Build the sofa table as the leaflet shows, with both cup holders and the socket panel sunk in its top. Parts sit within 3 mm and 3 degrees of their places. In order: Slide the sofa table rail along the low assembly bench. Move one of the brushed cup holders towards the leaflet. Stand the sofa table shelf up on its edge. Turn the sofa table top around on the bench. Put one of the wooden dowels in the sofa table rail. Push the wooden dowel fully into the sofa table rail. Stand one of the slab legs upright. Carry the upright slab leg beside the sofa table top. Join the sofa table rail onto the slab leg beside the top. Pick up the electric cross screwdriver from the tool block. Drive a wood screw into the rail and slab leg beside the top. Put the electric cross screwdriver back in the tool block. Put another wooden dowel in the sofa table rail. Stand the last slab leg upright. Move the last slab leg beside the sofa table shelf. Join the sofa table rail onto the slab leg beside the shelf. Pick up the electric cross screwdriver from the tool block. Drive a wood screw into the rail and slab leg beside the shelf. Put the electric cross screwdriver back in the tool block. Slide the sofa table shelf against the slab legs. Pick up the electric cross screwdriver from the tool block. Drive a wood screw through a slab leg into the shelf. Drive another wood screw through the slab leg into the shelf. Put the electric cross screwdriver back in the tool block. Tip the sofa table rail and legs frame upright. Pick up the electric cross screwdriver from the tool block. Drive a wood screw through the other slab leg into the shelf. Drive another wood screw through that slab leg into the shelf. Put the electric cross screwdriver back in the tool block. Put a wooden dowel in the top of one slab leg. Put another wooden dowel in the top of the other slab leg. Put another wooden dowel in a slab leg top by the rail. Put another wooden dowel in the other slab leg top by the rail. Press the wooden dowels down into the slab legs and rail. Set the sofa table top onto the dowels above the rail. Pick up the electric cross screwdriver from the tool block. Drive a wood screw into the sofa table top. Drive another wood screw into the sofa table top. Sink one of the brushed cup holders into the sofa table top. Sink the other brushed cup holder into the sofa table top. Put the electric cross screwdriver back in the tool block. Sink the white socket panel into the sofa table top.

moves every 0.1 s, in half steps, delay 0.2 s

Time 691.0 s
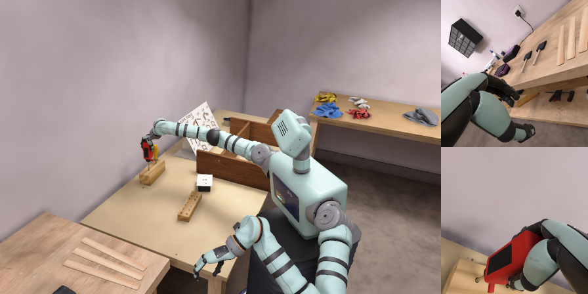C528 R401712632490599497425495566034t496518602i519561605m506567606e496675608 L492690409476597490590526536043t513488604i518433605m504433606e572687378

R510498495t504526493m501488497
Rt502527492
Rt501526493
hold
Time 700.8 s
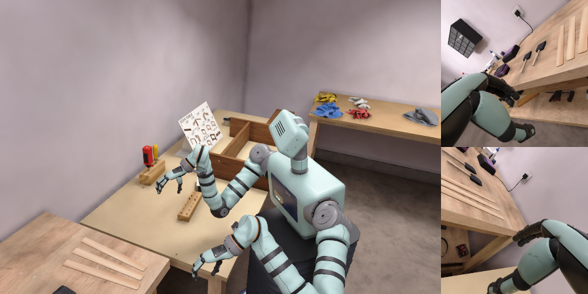C528 R450690511476597491410475464072t513497604i517582605m503582606e505721525 L491690410476597490590526536043t513488604i518433605m504433606e572687378

hold
R501496504
hold
hold
hold
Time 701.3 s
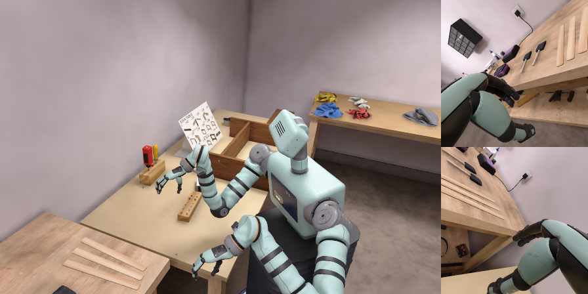C528 R450690511476597491410475464072t513497604i517582605m503582606e505721526 L491690410476597490590526536043t513488604i518433605m504433606e572687378

R505484504e499492510 L503484503e508470496
R505466504497500501500e500474519 L505464504499500502500e519430494
R507450504e502458526 L505450504e522416497
R507444504499500502500e497452535 L505446504e518420502
R503450503e486456563 L503450503e513430504
